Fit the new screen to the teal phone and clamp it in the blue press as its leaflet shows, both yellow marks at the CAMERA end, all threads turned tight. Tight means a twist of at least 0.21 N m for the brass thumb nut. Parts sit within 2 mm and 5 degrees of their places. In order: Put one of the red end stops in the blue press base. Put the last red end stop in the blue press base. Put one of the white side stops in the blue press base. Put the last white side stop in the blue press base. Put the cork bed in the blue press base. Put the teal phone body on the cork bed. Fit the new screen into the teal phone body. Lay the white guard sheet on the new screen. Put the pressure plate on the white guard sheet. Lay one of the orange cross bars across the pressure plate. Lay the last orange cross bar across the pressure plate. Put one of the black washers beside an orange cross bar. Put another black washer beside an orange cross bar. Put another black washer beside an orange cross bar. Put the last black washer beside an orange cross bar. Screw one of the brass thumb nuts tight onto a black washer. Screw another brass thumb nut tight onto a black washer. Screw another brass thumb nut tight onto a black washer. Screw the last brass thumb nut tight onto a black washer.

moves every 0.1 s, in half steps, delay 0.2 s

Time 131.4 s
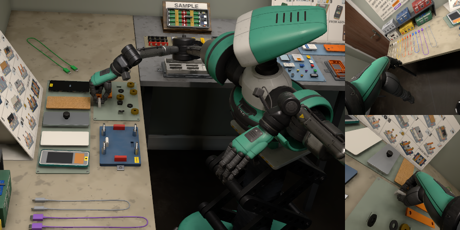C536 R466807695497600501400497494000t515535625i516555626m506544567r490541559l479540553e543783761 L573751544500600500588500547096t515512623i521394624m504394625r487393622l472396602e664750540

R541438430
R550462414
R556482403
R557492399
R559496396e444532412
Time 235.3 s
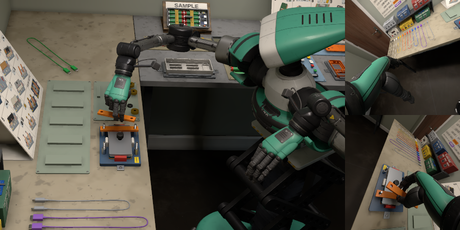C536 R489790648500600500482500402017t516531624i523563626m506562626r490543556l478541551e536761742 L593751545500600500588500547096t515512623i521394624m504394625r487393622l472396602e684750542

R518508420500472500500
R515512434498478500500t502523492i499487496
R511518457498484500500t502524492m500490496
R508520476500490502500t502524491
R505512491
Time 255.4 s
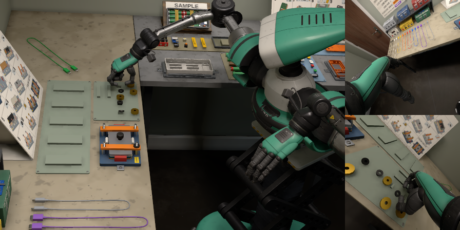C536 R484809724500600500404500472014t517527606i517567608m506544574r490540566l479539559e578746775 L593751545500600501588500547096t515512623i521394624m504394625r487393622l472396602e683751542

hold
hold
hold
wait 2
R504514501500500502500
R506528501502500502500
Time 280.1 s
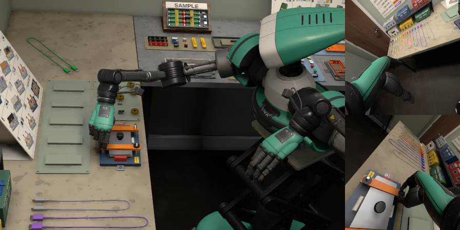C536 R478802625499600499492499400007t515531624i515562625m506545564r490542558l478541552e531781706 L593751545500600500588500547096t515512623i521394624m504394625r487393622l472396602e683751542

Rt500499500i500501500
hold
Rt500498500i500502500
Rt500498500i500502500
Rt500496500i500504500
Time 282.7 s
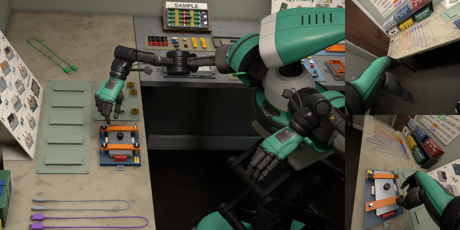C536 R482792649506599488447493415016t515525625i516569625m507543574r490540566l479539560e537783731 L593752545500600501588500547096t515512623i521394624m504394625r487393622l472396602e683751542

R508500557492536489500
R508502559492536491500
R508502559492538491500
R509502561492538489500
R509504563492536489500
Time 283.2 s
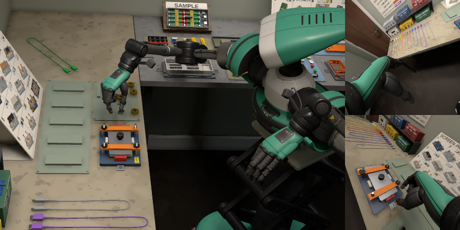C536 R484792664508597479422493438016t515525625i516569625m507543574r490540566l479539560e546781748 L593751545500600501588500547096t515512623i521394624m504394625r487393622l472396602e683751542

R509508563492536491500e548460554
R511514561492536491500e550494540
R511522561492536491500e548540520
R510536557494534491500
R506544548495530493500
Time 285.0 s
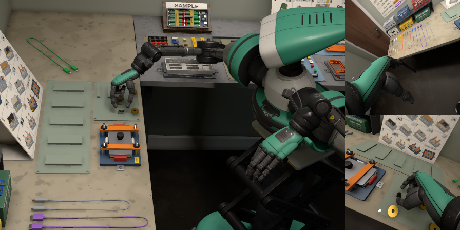C536 R487806687505593465401501490016t515525625i516569625m507543574r490540566l479539560e568786764 L593751545500600500588500547096t515512623i521394624m504394625r487393622l472396602e683751542

R500514500
R502504500500500502500
hold
hold
Rt500504500i499498500
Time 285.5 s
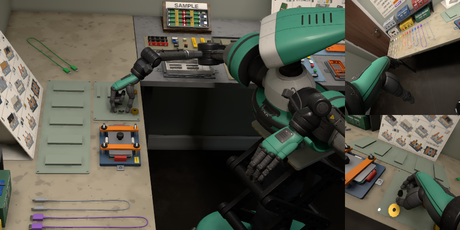C536 R487810687505594465401501490016t515525625i516569625m507543574r490540566l479539560e569788764 L593751545500600500588500547096t515512623i521394624m504394625r487393622l472396602e683751542

Rt500506500i500492500
Ri500490500
Rt500505500i500494500
R500500500t500505500i500500499
Rt500504499i501493498r500500499l500500499
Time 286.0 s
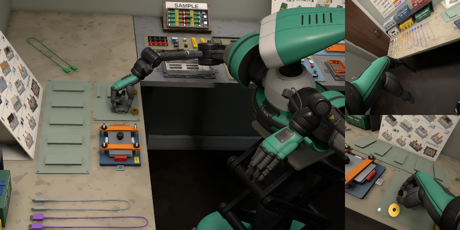C536 R487810687504594465401500490009t515530625i515564626m507543574r490540566l479539560e570788764 L593751545500600500588500547096t515512623i521394624m504394625r487393622l472396602e683751542

Rt500505498i501491498m500500497r500500497l500500497
Rt500502499i501492499
Ri501494499m500500497r500500497l501500497
Rt500503499i501494498m500500497r500501498l500501498
Rr500501498
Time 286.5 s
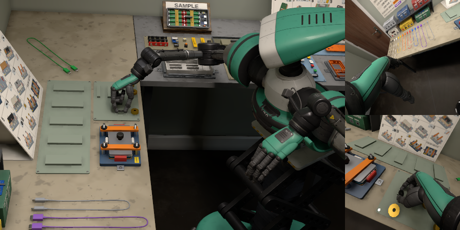C536 R487810688504594465401501490007t515531624i515563626m507543571r490540563l479539557e569788764 L593751545500600500588500547096t515512623i521394624m504394625r487393622l472396602e683751542

R502496500t501504499i501493498m500500498l500501499
R502476500502496502500m500500498r500501498l500501499
R502452498505490503500l500501498
R503440493508482509500t500504499i501495499
R504444489512472512500l501500500
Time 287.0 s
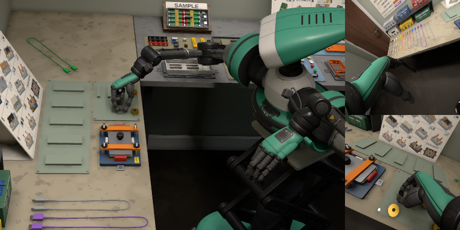C536 R487808687504594466401500488007t515531624i515562625m507544568r490541560l478541555e569788764 L593751545500600500588500547096t515512623i521394624m504394625r487393622l472396602e683751542

R507454481515466514500i500496499
R508460476515466514500
R511468472513466514500m500500501r500500501
R513474469513464514500
R514482467513464514500e485452505
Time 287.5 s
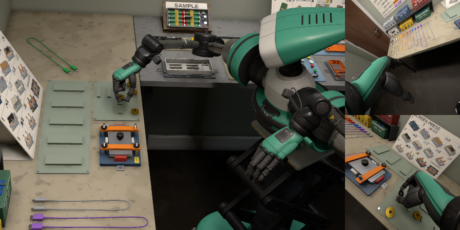C536 R489795683501597478408492462007t515531624i515562626m507544567r490541560l479541554e564779765 L593751545500600500588500547096t515512623i521394624m504394625r487393622l472396602e683751542

R514486465513466514500
R516490465513466516500
R514492467513466516500e489408506
R515494469513466514500
R514496467515466514500t501505499i501495499
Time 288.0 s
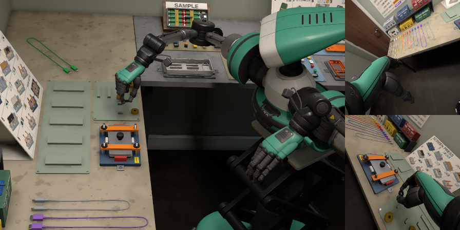C536 R492792675493599489426488434007t515531624i515562626m507544568r490541561l479541554e559766766 L593751545500600500588500547096t515512623i521394624m504394625r487393622l472396602e684750542

R516498465513466514500t501507498i501494498m500500499r500500499
R516500463513466514500l500500499
R516502463513466514500
R516500463513466514500m500501499
R518502462513466514500
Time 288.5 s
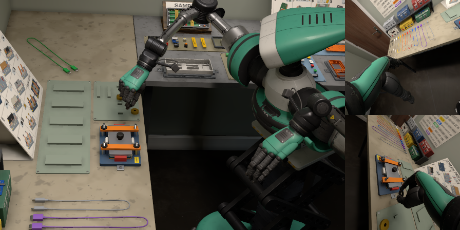C536 R496791666483598498451490413006t515531624i516562625m507544567r490541560l479541554e557738762 L593751545500600500588500547096t515512623i521394624m504394625r487393622l472396602e683751542

R517504460513466514500
R519508458513466514500t501505499
R519512458513468514500i501495499
R514516467510474512500i501494499
R511518480506480509500t500505499i500495499m499499501l500500501
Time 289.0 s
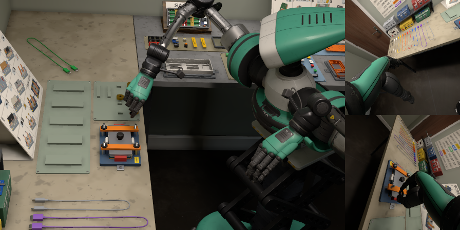C536 R501793656470595503481497402007t515531624i516562625m507545567r490541560l479541554e552728754 L593751545500600500588500547096t515512623i521394624m504394625r487393622l472396602e683751542

R505514491503490504500
Rr500500501
hold
hold
hold
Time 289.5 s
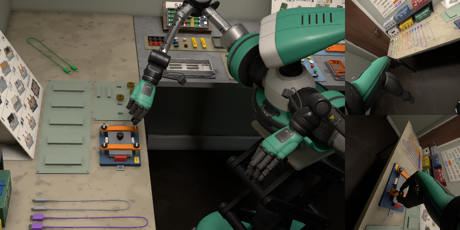C536 R502796652465594503493500400007t515531624i515562626m506543567r490541560l478541555e549725749 L593751545500600500588500547096t515512623i521394624m504394625r487393622l472396602e683751542

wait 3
R504502497497496492500
R505504493493494485500
R503504495496496487500
hold
hold
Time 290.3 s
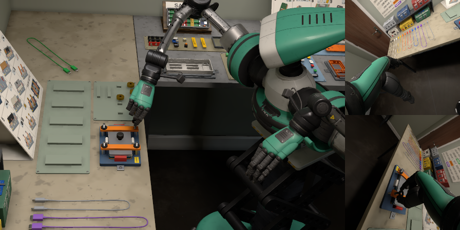C536 R503796651471596499495498400007t515531624i515562626m506543567r490541561l478541555e549727750 L593751545500600500588500547096t515512623i521394624m504394625r487393622l472396602e683751542

hold
R500498500
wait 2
R500500500
R502504500
R502508500
R502510500
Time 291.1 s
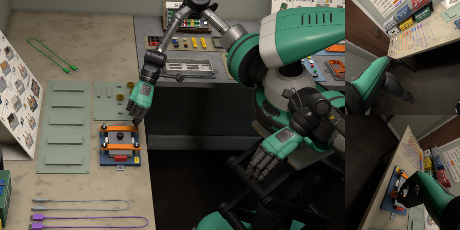C536 R503796650472596499495498400007t515531624i515562626m506543567r490541561l478541555e548728749 L593751545500600500588500547096t515512623i521394624m504394625r487393622l472396602e683751542

R500510500
R500510500
R500510500
R502510500
R502510500
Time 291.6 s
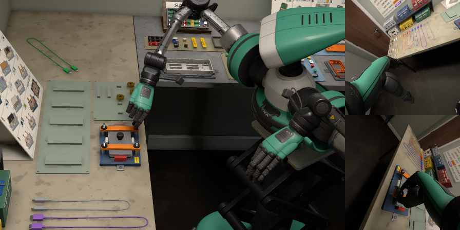C536 R503799650472596499495498400007t515531624i515562626m506543567r490541561l478541555e548728749 L593751545500600500588500547096t515512623i521394624m504394625r487393622l472396602e683751542

R500510500
R500510500
R500508502
hold
R500502500
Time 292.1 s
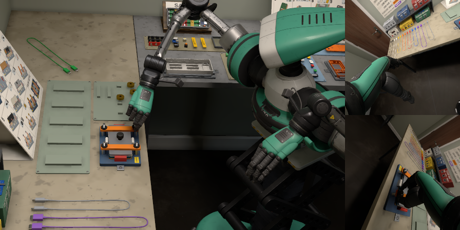C536 R503802650472596499495498400007t515531624i515562626m506543567r490541561l478541555e547728748 L593751545500600500588500547096t515512623i521394624m504394625r487393622l472396602e683751542

hold
hold
hold
Rt501503499i500497499
Rt500501500i500499500
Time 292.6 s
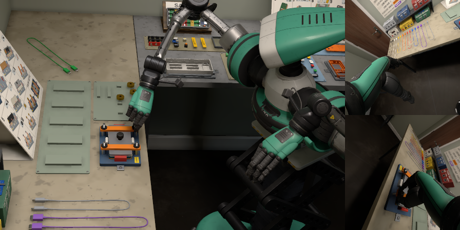C536 R503802650472596499495498400007t515531624i515562626m506543567r490541561l478541555e547728748 L593751545500600500588500547096t515512623i521394624m504394625r487393622l472396602e683751542

Rt500499500i500501500
Rt500498500i500502500
Rt500498500i500502500
Rt500498500i499503500
Rt501495500i500505500m500500502r500500502l500500501
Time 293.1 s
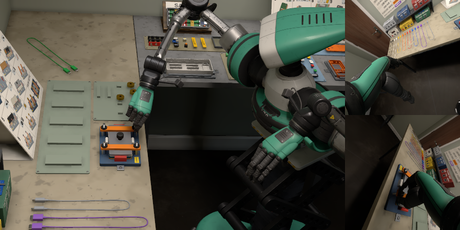C536 R503802650472596499495498400010t514529624i515564626m506544568r490541561l478541555e547728748 L593751545500600500588500547096t515512623i521394624m504394625r487393622l472396602e683751542

Rt501496500r500499503l501499503
Rt501498500m500501504l501498503
Rr500499503l501499503
Rm500500502l500500502
Rm500500502r500500502
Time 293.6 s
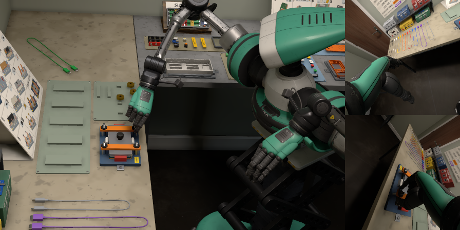C536 R503802650472596499495498400017t515524624i515569626m506544570r490540563l479540557e547728748 L593751545500600500588500547096t515512623i521394624m504394625r487393622l472396602e683751542

Rm500500502l500500501
Rm500500502
hold
R500488500t500496500i500504500
R500462502
R498448521500502498500t500496500
R494452558499504494500
R490470591499506492500
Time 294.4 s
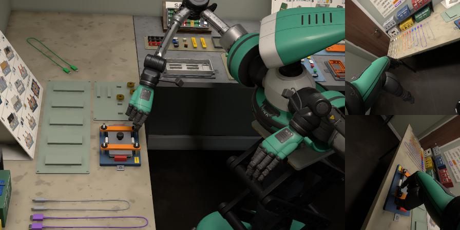C536 R503799650472596499495498400021t515522624i516572626m506544574r490540566l479539559e548728749 L593752545500600501588500547096t515512623i521394624m504394625r487393622l472396602e683751542

R489486608500506490500
R489498610500506490500
R489502608502506487500
R489504608502508487500e536642510
R487504612501508486500
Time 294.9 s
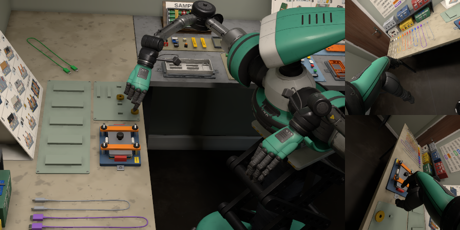C536 R500792673478598499490497401023t515520624i516573626m506544574r490540566l479539559e558752766 L593751545500600501588500547096t515512623i521394624m504394625r487393622l472396602e683751542

R488504616502508486500
R486502616504508487500
R486504616504510487500
R486504616504510487500
R485512612502508487500
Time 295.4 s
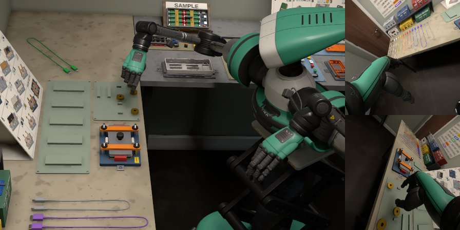C536 R497792701489599499484497401023t515520624i516573626m506544574r490540566l479539559e567779767 L593751545500600501588500547096t515512623i521394624m504394625r487393622l472396602e683751542

R488524602502506489500
R490538583503506491500
R494546558503504493500
R496546535503502493500
R497540519
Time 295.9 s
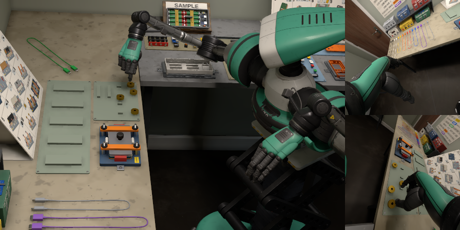C536 R494795726497600499478499403023t515520624i516573626m506544574r490540566l479539559e571784766 L593751545500600501588500547096t515512623i521394624m504394625r487393622l472396602e683751542

R499528508502502498500
R500514502
hold
hold
hold
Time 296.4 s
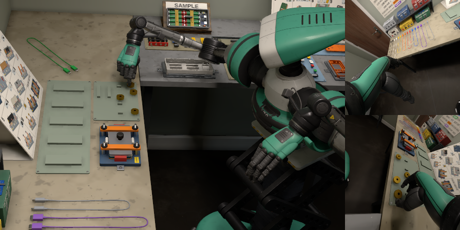C536 R494805732501600500475500403023t515520624i516573626m506544574r490540566l479539559e572786766 L593751545500600500588500547096t515512623i521394624m504394625r487393622l472396602e683751542

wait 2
R500510500500496502500
R500520500501494504500
R500524500e509502503
R500518500e507500503
hold
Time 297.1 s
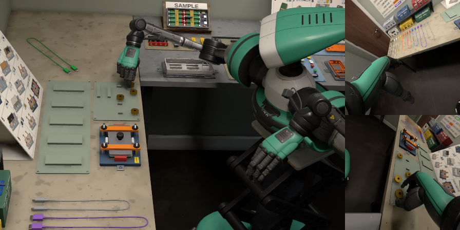C536 R493808732500600500478500402023t515520624i516573626m506544574r490540566l479539559e573787766 L593751545500600500588500547096t515512623i521394624m504394625r487393622l472396602e683751542

hold
hold
R500500500t500504500i499496500
Rt500506500i499494500
Rt500506500i500494500
Rt500505500i500493500
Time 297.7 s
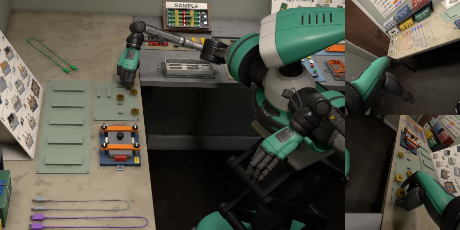C536 R493810732500600500478500402021t515522624i515571626m506544574r490540566l479539559e574787766 L593751545500600500588500547096t515512623i521394624m504394625r487393622l472396602e683751542

Rt500504500
Rt500501500i500496499
Rt500505499i501493498m500500499r500500499l500500499
Rt501510497i502489496m500500497r500500497l500500497
Rt501512497i502489497l501500497
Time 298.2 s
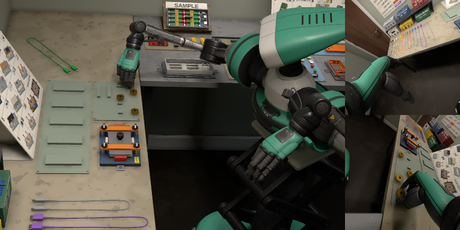C536 R493810732500600500478500402014t515526625i515566626m506544574r490540566l479539559e574787766 L593751545500600500588500547096t515512623i521394624m504394625r487393622l472396602e683751542

Rt501513497i502488497m500500497r500500497
Rm500500497r500500497l501501498
Ri501488497m500500497l500500498
Rm500500497r500500497l500500498
R500494500m500500497r500500497l500500498
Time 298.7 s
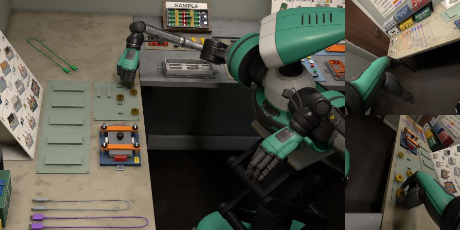C536 R493810732500600500478500402012t515527624i516565626m506544569r490540561l479540556e574787766 L593751545500600500588500547096t515512623i521394624m504394625r487393622l472396602e683751542

R500472498
R501446494500498500500m500500497r500501498l500501498
R504424475500496500500
R504418453500494500500
R507434424500492500500m500501498r499501499l500501499
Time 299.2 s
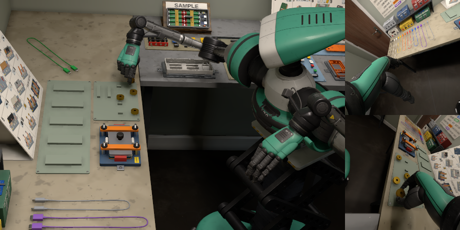C536 R494803731500600500479500402012t515527624i515565626m506544565r491540558l479540553e572785767 L593751545500600500588500547096t515512623i521394624m504394625r487393622l472396602e683751542

R509458403500490500500
R511480392500490500500e474452503
R511490388498490500500r500501499
R510498386498488500500
R508498387498488500500
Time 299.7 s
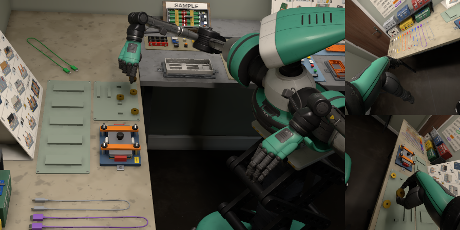C536 R496790709500600502487502401013t515527624i515565626m506545563r490541557l478541551e565775767 L593751545500600500588500547096t515512623i521394624m504394625r487393622l472396602e683751542

R509498391498488500500
R509498393498490500500e466356469
R507500393496490501500e460378448
R506502387496490501500
R504498388496490503500
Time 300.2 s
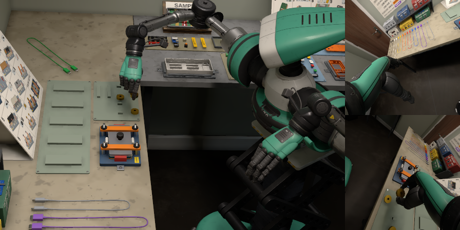C536 R499790680500600502498502400013t515527624i515565626m506545563r490542556l478541551e557744764 L593751545500600500588500547096t515512623i521394624m504394625r487393622l472396602e683751542

R506498387498490502500
R506498387498490500500
R506500387496490501500
R507502391496490501500e458494424
R507504401498492502500e460514436
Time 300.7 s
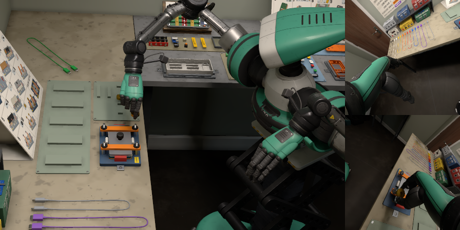C536 R502790651501600502507502400013t515527624i515565626m506545563r490542556l478541551e545725743 L593751545500600500588500547096t515512623i521394624m504394625r487393622l472396602e683751542

R506508418498494502500e464526447
R503512435e472522454
R500516455496496501500
R501518473
R502514489
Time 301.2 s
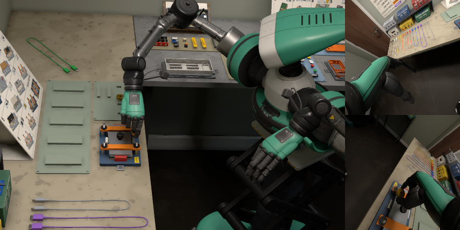C536 R504792630501600502513501401013t515527624i515565626m506545563r490542556l478541551e536727726 L593752545500600500588500547096t515512623i521394624m504394625r487393622l472396602e683751542

R501504496
hold
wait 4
R503498495502498500500
R508498490
R506498491
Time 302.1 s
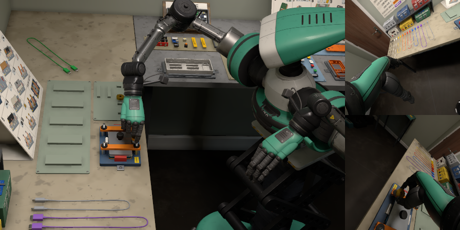C536 R504795626501600500514500401013t515527624i515565626m506545563r490542556l478541551e534729724 L593751545500600500588500547096t515512623i521394624m504394625r487393622l472396602e683751542

R503498495500498500500
hold
hold
hold
hold
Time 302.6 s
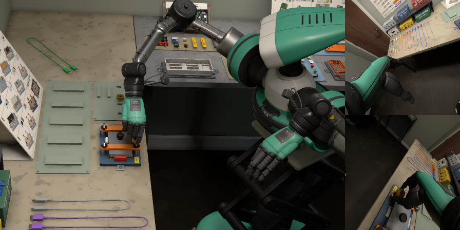C536 R506795625501600501516501401013t515527624i515565626m506545563r490542556l478541551e534728722 L593751545500600500588500547096t515512623i521394624m504394625r487393622l472396602e683751542

hold
R500502502
R500504502
R500508502
R502508500
R502510500
R500510500
R500508500
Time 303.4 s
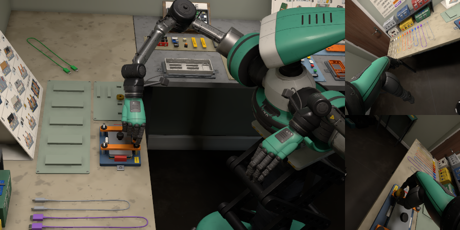C536 R506796625501600501516501401013t515527624i515565626m506545563r490542556l478541551e534729722 L593751545500600500588500547096t515512623i521394624m504394625r487393622l472396602e683751542

R500506500
R500504500
R500504502
hold
hold
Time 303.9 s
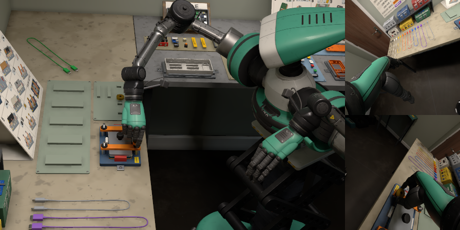C536 R506798625501600501516501401013t515527624i515565626m506545563r490542556l478541551e533730722 L593751545500600500588500547096t515512623i521394624m504394625r487393622l472396602e683751542

R476502512t500506499i501494499
R456502526t500499500i500499500
R460504548i500499500
R490504561t499494500i500499499
R527500552t500496500i500502499
R552496527498500500500t500496500i500504500m500500501
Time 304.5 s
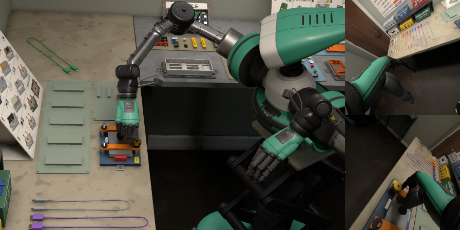C536 R500799629501600501516501401012t515528624i515566626m506545562r490542556l478541551e533732724 L593752545500600501588500547096t515512623i521394624m504394625r487393622l472396602e684751542

R555496490t500496500i500506500m500500502r500498503l500499504
R540500462t500498500m500498507r500498506l500499503
R503502449i500502500m500499508r500499505l501498506
R469500451m500499508r500500503
R446500473r500500502l501499504
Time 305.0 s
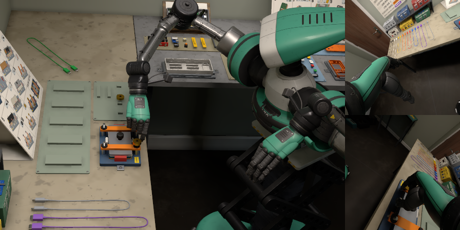C536 R509799633500600500516500401019t515522624i515568625m506544565r490540559l478541554e536731731 L593751545500600500588500547096t515512623i521394624m504394625r487393622l472396602e683751542

R438500503500502500500i499501500m500500503r500500502l500500502
R460502538i499498499r500500502
R492500556r500500502l500500501
R529498550i500499500r500500502
R554498527
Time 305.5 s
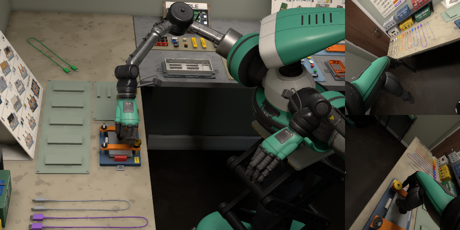C536 R499799629502600500516500401021t515522624i515573626m507543574r490540564l479539559e533733724 L593752545500600501588500547096t515512623i521394624m504394625r487393622l472396602e683751542

R559500492i501499500
R544502462
R507500446i500503500
R471500448i500505501
R446500473
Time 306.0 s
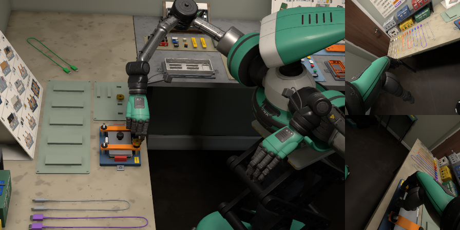C536 R509799634501600500515500401018t515522624i516568625m507543574r490540566l479539560e536731731 L593751545500600500588500547096t515512623i521394624m504394625r487393622l472396602e683751542

R438500503i498503500
R460502538i499499500
R492500556i499498500
R529498550i500498500e521492551
R553498525
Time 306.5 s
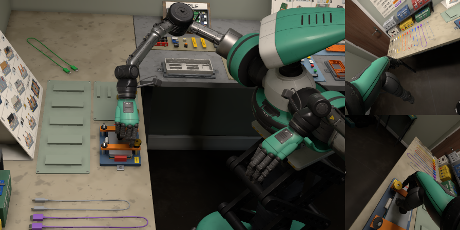C536 R500799628502600500516500401021t515522624i515574626m507543574r490540566l479539560e533733725 L593752545500600501588500547096t515512623i521394624m504394625r487393622l472396602e683751542

R559500490i501498500
R546500461i501502500
R507502446
R471502448i500505500
R446500473
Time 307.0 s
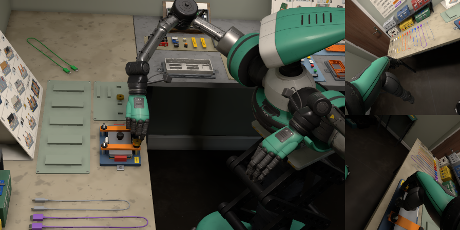C536 R509799634501600500515500401018t515522624i516567625m507543574r490540566l479539560e536731731 L593751546500600500588500547096t515512623i521394624m504394625r487393622l472396602e683751542

R438500505i498502500
R460502538i498498500
R494500556
R531498547i500498500
R553498525
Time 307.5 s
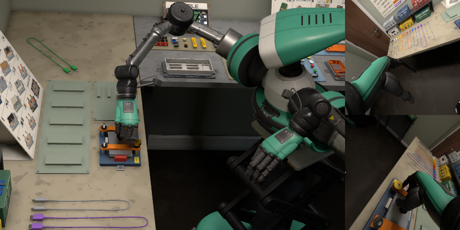C536 R499800630502600500516500401021t515522624i515573625m507543574r490540566l479539560e533733725 L593752545500600501588500547096t515512623i521394624m504394625r487393622l472396602e683751542

R559502490
R544502462
R507502446i500505501
R473500448
R446500471i499507501
